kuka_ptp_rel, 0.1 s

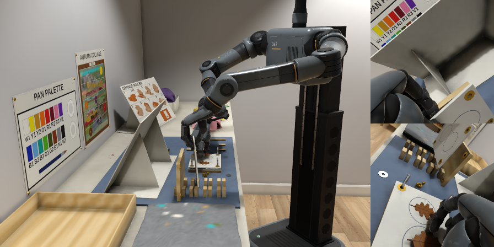R joints 53 40 -84 94 29 -38 55, 565 8 43, -1 3 -100, 81 59 1, 16, tips 17 23 108, 26 67 109, 6 44 73, -13 40 64. L joints 64 55 -68 73 86 -43 -3, 728 233 185, 0 -1 -100, -84 54 0, 0, tips 17 -39 123, 24 -54 125, 6 -53 124, -13 -51 121. Torso joints 735. Base. Camera 1276 1236 557, -44 -86 -26, -89 46 -2

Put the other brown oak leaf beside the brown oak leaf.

R: PTP_REL {A1 0.28, A2 -0.28, A3 -0.90, A4 -0.82, A5 -0.19, A6 0.84, A7 0.64}
R: GRIP(15.1)
L: PTP_REL {A1 0.11, A2 0.01, A3 -0.36, A4 -0.06, A5 0.18, A6 0.25, A7 -0.02}
SET_torso({t1 1.1})
